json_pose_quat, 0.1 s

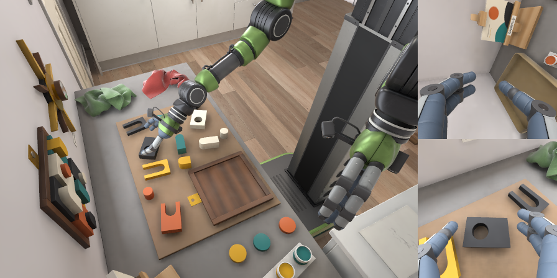R 651 -161 852, 63 -38 -68, -45 -89 9, 94, tips 0 -56 146, 12 55 147, -12 55 147. L 459 397 1163, 78 36 -51, -46 -21 -86, 36, tips 0 27 145, 12 -26 147, -12 -26 147. Base. Camera 700 478 1542, -27 -60 -76, -91 42 -1
{"right": {"position": [0.651, -0.161, 0.852], "rotation": [0.130, 0.896, -0.194, 0.377], "gripper": 0.094, "thumb": [0.000, -0.056, 0.146], "index": [0.012, 0.055, 0.147], "middle": [-0.012, 0.055, 0.147]}, "left": {"position": [0.459, 0.397, 1.163], "rotation": [0.419, -0.731, 0.468, -0.268], "gripper": 0.036, "thumb": [0.000, 0.027, 0.145], "index": [0.012, -0.026, 0.147], "middle": [-0.012, -0.026, 0.147]}, "base": [0.000, 0.000, 0.000]}

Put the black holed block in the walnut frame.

{"right": {"position": [0.652, -0.161, 0.849], "rotation": [0.129, 0.897, -0.194, 0.377], "thumb": [0.000, -0.056, 0.145]}, "left": {"index": [0.012, -0.026, 0.146], "middle": [-0.012, -0.026, 0.146]}}
